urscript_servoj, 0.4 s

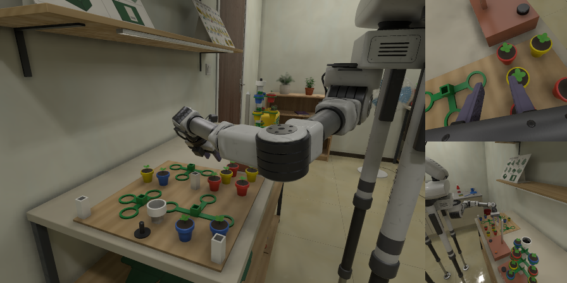R joints -74 82 94 112 59 72 69, 646 -6 114, -13 -66 -74, -98 19 1, 40. Torso joints 638. Base. Camera 329 758 434, 37 -88 -30, -92 -39 1
servoj([-1.2998, 1.4348, 1.6328, 1.9550, 1.0361, 1.2610, 1.2075])
rq_move(162)
set_torso([0.638])
set_base([0.000, 0.000, 0.0000])

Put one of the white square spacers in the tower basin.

servoj([-1.2727, 1.4039, 1.6156, 1.6965, 0.9853, 1.4131, 1.4204])
